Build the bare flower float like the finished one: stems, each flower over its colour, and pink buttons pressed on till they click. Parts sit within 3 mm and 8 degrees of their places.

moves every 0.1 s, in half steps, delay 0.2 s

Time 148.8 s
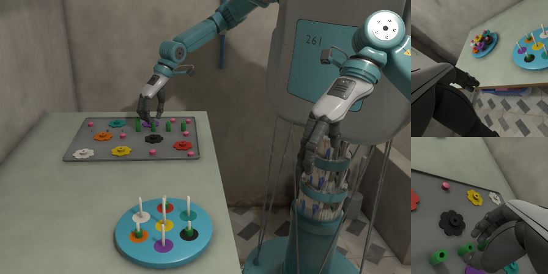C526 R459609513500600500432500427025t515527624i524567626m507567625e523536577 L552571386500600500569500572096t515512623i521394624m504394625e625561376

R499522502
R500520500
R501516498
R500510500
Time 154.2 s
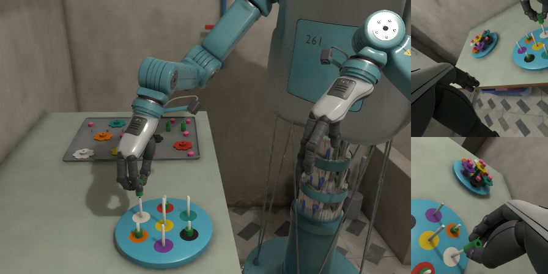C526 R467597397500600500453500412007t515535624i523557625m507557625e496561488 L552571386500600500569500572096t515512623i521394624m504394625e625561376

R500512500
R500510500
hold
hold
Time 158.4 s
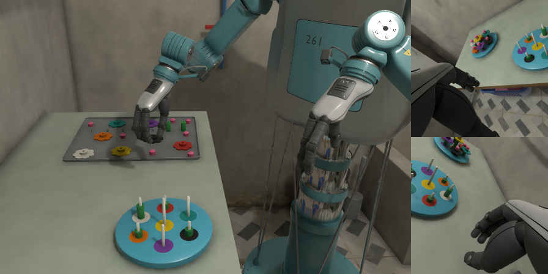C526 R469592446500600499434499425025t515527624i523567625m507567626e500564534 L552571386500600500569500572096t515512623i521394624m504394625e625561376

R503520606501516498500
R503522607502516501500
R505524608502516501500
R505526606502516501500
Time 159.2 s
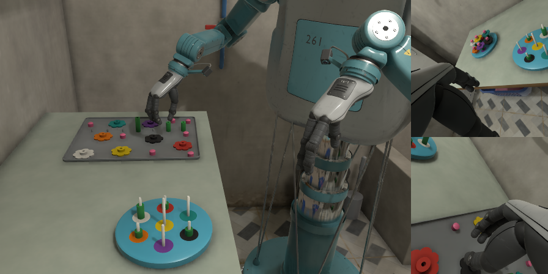C526 R470601494501600499417500444025t515527624i523567625m507567626e529546573 L552571386500600500569500572096t515512623i521394624m504394625e625561376

R503530572502506501500
R502526549
R500518527
hold
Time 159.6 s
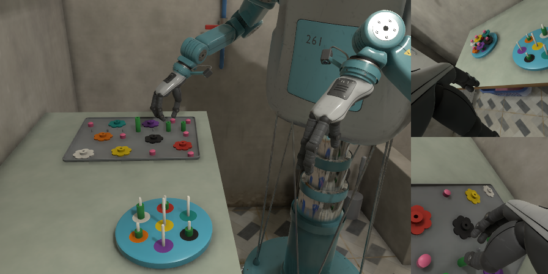C526 R471608512500600499414500449025t515527624i523567625m507567626e539540578 L552571386500600500569500572096t515512623i521394624m504394625e625561376

hold
hold
hold
R501510496
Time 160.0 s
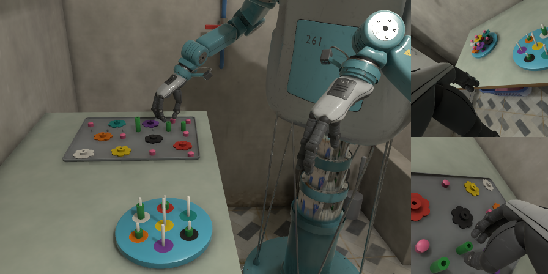C526 R471609514500600500414500449025t515527624i523567625m507567626e539540578 L552571386500600500569500572096t515512623i521394624m504394625e625561376

R502518494
R499522496
R501522498
R500516500
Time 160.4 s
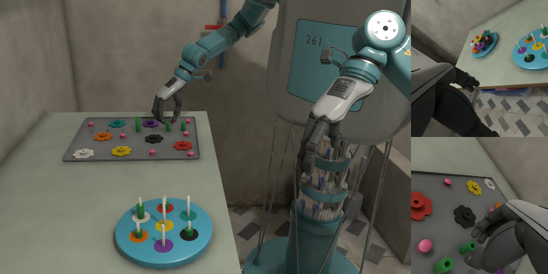C526 R471612513500600500414500449025t515527624i523567625m507567626e539541577 L552571386500600500569500572096t515512623i521394624m504394625e625561376

R500510500
R500506500
hold
hold
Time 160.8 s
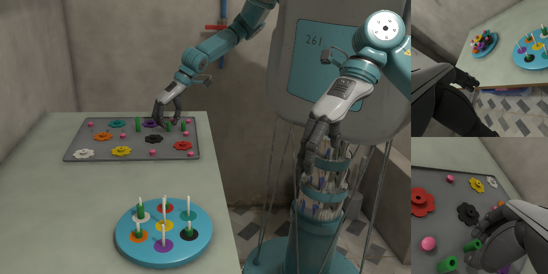C526 R471615513500600500414500449025t515527624i523567625m507567626e539543576 L552571386500600500569500572096t515512623i521394624m504394625e625561376

hold
Rt500505500i500495500m500494500
hold
Rt500505500i500495500m500494500
Rt500504500i500494500m500494500
Rt500504500i500495500m500494500
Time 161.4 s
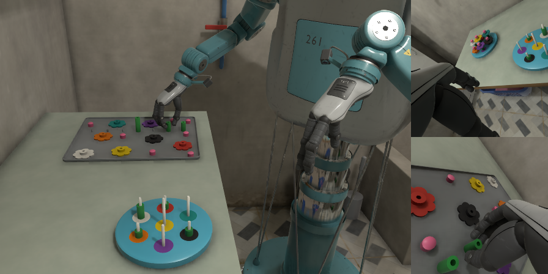C526 R471615513500600500414500449016t515531624i523563626m507562626e539544576 L552571386500600500569500572096t515512623i521394624m504394625e625561376

Rt500504500i500494500m500494500
Rt500499500i500494500m500500499
R500500500t500505499i500497499m499497498
Rt501510497i499497498m499494497
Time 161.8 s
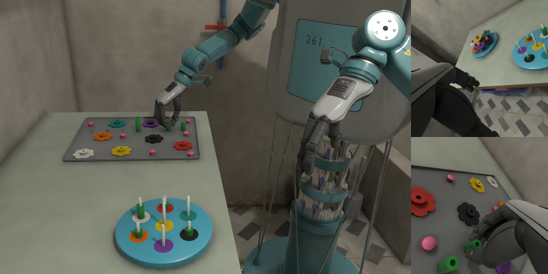C526 R471615513500600500414500449009t515533625i524558626m507558626e539544576 L552571386500600500569500572096t515512623i521394624m504394625e625561376

Rt501511497
R500494500i499497498
R500484500t501510497i499495498
R503472484m500494498
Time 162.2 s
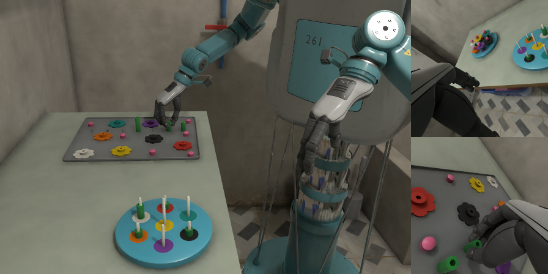C526 R471615513500600500414500449007t515535624i524557625m506557626e539543576 L552571386500600500569500572096t515512623i521394624m504394625e625561376

R508466454500496500500
R513466424500492500500
R517472405500486500500
R519476397498480499500
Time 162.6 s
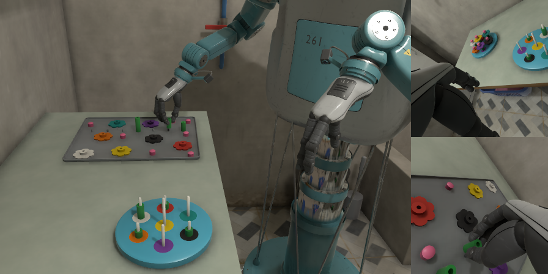C526 R472610509500600500414500448007t515535624i524557625m506557626e538544576 L552571386500600500569500572096t515512623i521394624m504394625e625561376

R520478393498478499500t501511496i499494498m499494497
R520478393500478500500t501513496i499493498m499493497
R519480391500478500500
R519482391501476498500i498493498
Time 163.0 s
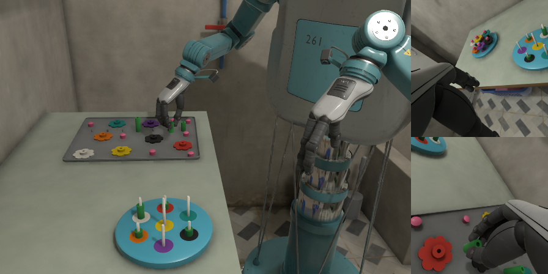C526 R476605488500600499422500438007t515535624i524557625m506557626e528552568 L552571386500600500569500572096t515512623i521394624m504394625e625561376

R520484393501476498500
R520484393498478499500
R519484391498478499500
R519484389498478499500t501511497i499494498
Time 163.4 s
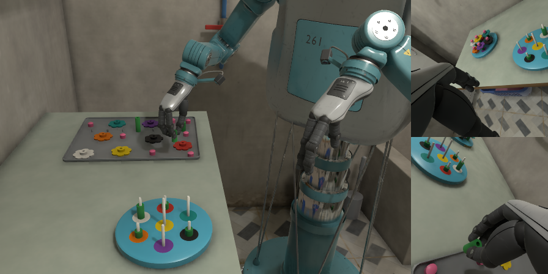C526 R481600462500600501435501424006t515535624i524557626m506556626e512564548 L552571386500600500569500572096t515512623i521394624m504394625e624561376

R519484389498478499500t501510497m500495498
R521486391498478499500t501509497i499495498
R521488391498478499500t501511497i498494498
R521490391500478500500t501512496m500494497
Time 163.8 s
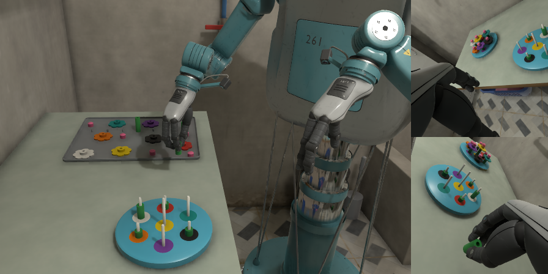C526 R484598441500600500446500416006t515535624i524557626m506556626e507569531 L552571386500600500569500572096t515512623i521394624m504394625e624561376

R519490391500478500500t501513496i498493498m500493497
R518492395498480499500i499493497
R517496403498486499500
R516502421498492501500
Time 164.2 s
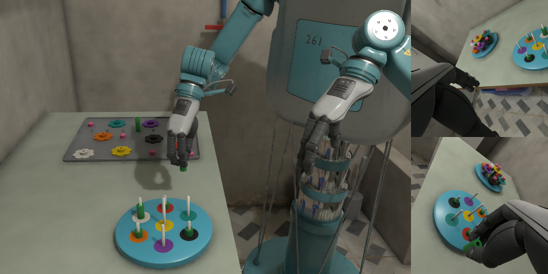C526 R489595418501600501461501408006t515535624i524557626m506556626e503570509 L552571386500600500569500572096t515512623i521394624m504394625e624561376

R510508447498496501500
R505508470
Rt501509497i498495499m500495498
R501500498
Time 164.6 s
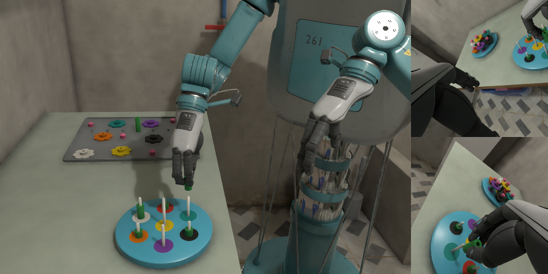C526 R492596400500600500468500405006t515535624i524556625m506556626e504568492 L552571386500600500569500572096t515512623i521394624m504394625e625561376

hold
hold
R500502500
R501504498502500501500
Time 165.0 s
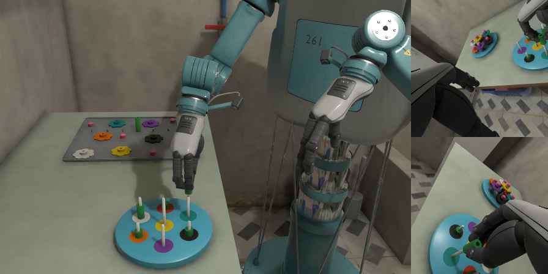C526 R492596399500600500468500405007t515535624i523557626m507556626e505568492 L552571386500600500569500572096t515512623i521394624m504394625e625561376

R501508498501500502500
R501510498
R500512500
R499512502
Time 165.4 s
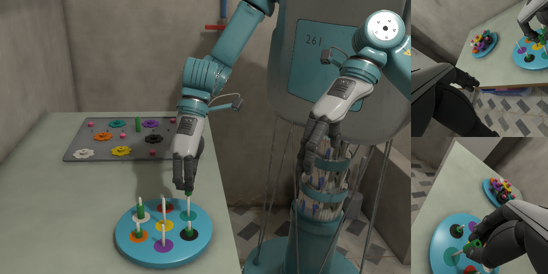C526 R492597399499600500468500405007t515535624i523557626m507556626e505568492 L552571386500600500569500572096t515512623i521394624m504394625e625561376

R499510502
hold
hold
hold
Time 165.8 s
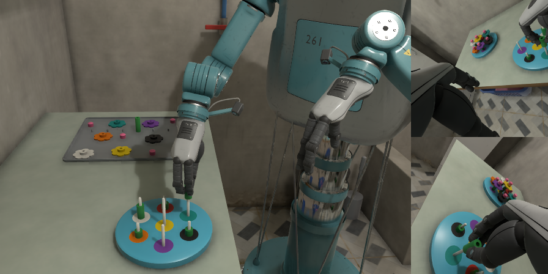C526 R492599399499600500468500405007t515535624i523557626m507556626e505569492 L552571386500600500569500572096t515512623i521394624m504394625e625561376

R500510500
R500522500
R500534500
R500538500
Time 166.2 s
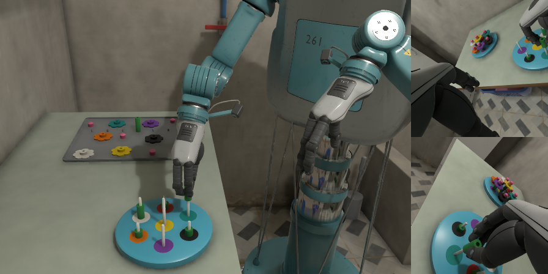C526 R492602399499600500468500405007t515535624i523557626m507556626e506569493 L552571386500600500569500572096t515512623i521394624m504394625e625561376

R500536500
R500530500
R500522500
R500514500
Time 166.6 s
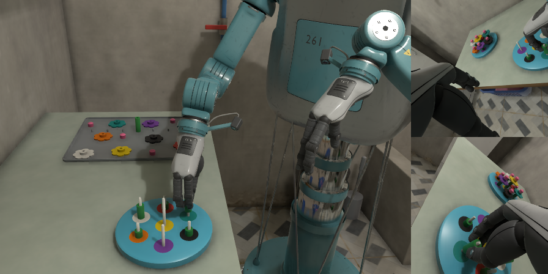C526 R492609399499600500468500405007t515535624i523557626m507556626e508570494 L552571386500600500569500572096t515512623i521394624m504394625e625561376

hold
hold
hold
Rt500505499i500497499m500498499
R500500500t501500500i500499500m500499500
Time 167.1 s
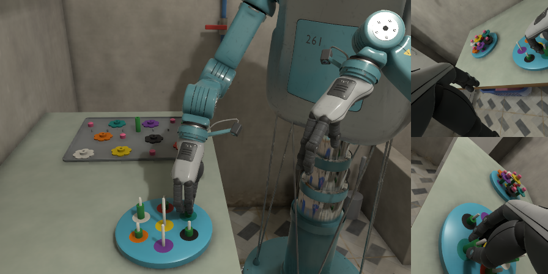C526 R492611399499600500468500405007t515535624i523557626m507556626e508570494 L552571386500600500569500572096t515512623i521394624m504394625e625561376

R500502500t500499500i500501500m500501500
Rt500499500i499502500m500502500
Rt500498500i499503500m500503500
Rt500497500i500503500m500503500
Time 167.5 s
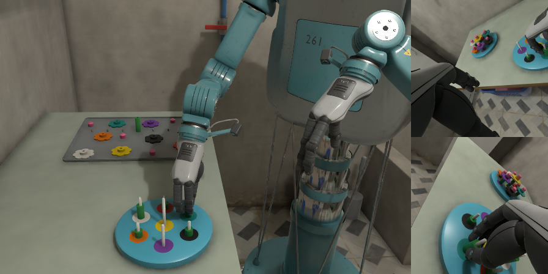C526 R492611399499600500468500405010t515533625i524558626m507558626e508570494 L552571386500600500569500572096t515512623i521394624m504394625e625561376

Rt500492499i500510499m500510499
Rt500495499i500507499m500508499
Rt500497500
Rm500501500
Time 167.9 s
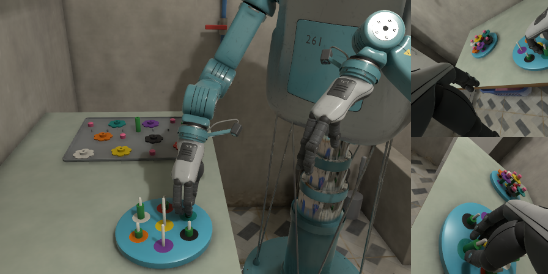C526 R492611399499600500468500405024t515527624i523566625m507566625e508570494 L552571386500600500569500572096t515512623i521394624m504394625e625561376

R500488500i501500500
R500470500
R499446504
R498422514
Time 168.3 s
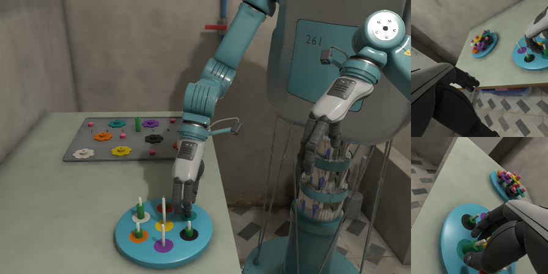C526 R492610399499600500468500405026t515526624i524567625m507567625e508570494 L552571386500600500569500572096t515512623i521394624m504394625e625561376

R497420537501504498500
R495438570501510498500
R494462594500514500500
R493482606500516500500
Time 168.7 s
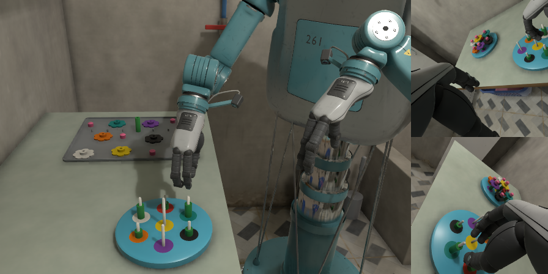C526 R491593407499600500464500407025t515526624i524567625m507567625e504569498 L552571386500600500569500572096t515512623i521394624m504394625e625561376

R492494608502516499500
R492500608502516499500
R492506608501516498500
R492510608500516500500
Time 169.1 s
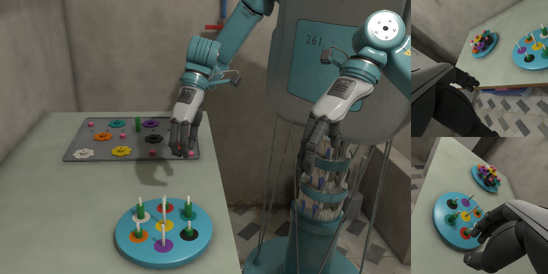C526 R490590430499600500454500411025t515526624i524567625m507567625e505570519 L552571386500600500569500572096t515512623i521394624m504394625e625561376

R492512608502518501500
R492514608502518501500
R493516606500516500500
R493518606501516498500
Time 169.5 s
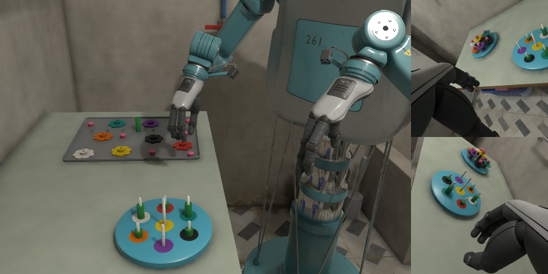C526 R488592450500600500444499417025t515526624i524567625m507567625e508567537 L552571386500600500569500572096t515512623i521394624m504394625e625561376

R493520606502516499500
R493524606502516501500
R493524606500516500500
R493526606500518500500
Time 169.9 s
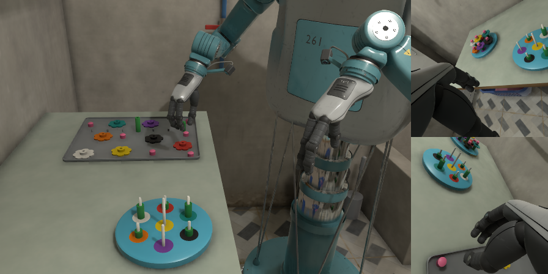C526 R486596473500600500435500424025t515526624i524567625m507567625e516556560 L552571386500600500569500572096t515512623i521394624m504394625e625561376

R493528606502518501500
R493530606502516501500
R492532600502514501500e574456531
R493532590502512499500e569476515
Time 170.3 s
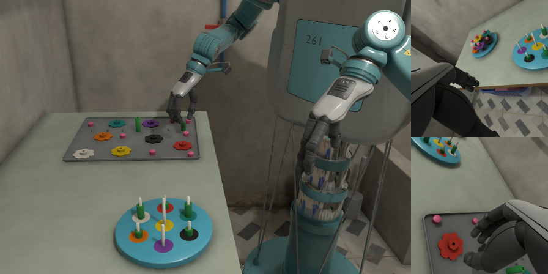C526 R485601495500600499426499433025t515526624i524567625m507567625e533543575 L552571386500600500569500572096t515512623i521394624m504394625e625561376

R495530572e560494504
R496526547500502500500e540502498
R498518527e525506495
Re511504497
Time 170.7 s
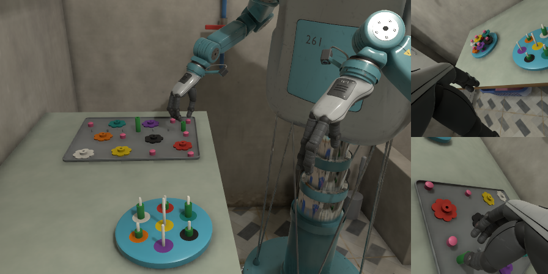C526 R483608513500600500422500438025t515526624i524567625m507567625e547537580 L552571386500600500569500572096t515512623i521394624m504394625e624561375

hold
hold
R501510498
R501518496
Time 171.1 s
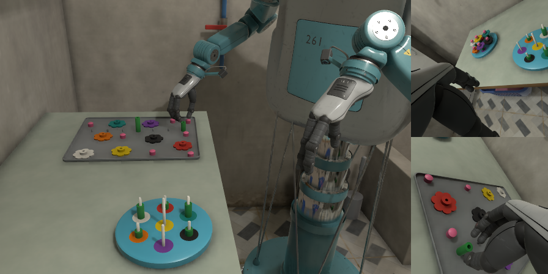C526 R483609515500600499422500438025t515526624i524567625m507567625e550537579 L552571386500600500569500572096t515512623i521394624m504394625e624561376

R501522496
R501522498
R502518501
R501512502
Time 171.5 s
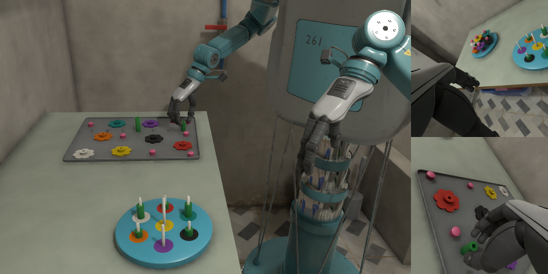C526 R483613514500600499422500438025t515526624i524567625m507567625e550539578 L552571386500600500569500572096t515512623i521394624m504394625e625561376

hold
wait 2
Rt500505500i500496500m500495500
hold
Rt500505500i500496500m500495500
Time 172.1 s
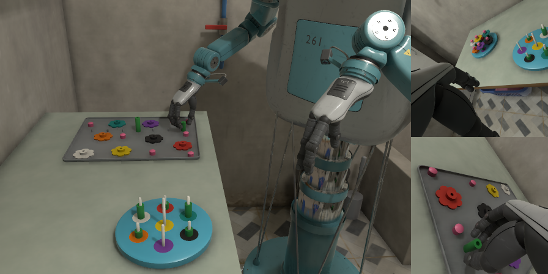C526 R483615515500600500422500438025t515527624i524567625m507567625e550541577 L552571386500600500569500572096t515512623i521394624m504394625e625561376

Rt500504500i500495500m500495500
Rt500504500m500495500
Rt500504500i500495500m500495500
Rt500502500i500495500m500499500
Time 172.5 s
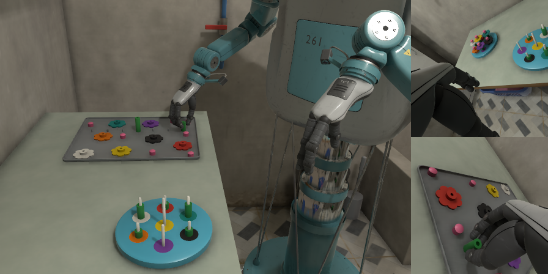C526 R483615515500600500422500438013t515533624i524561625m507560626e550541577 L552571386500600500569500572096t515512623i521394624m504394625e625561376

Rt500499500i500495500
Rt500505498i499499499m500497498
Rt501510497i499498499m499494498
Ri499499499
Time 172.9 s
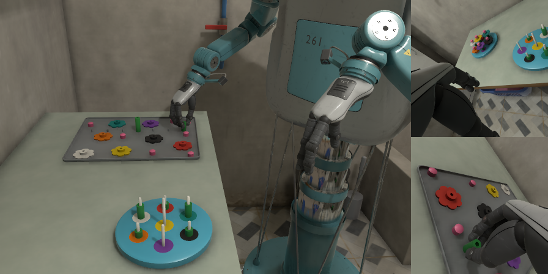C526 R483615515500600499422500438010t515533625i525557626m507559626e550541577 L552571386500600500569500572096t515512623i521394624m504394625e625561376

Ri499497499
R500494500t501508498i499496498
R501482498i499495498
R498470485t500509498
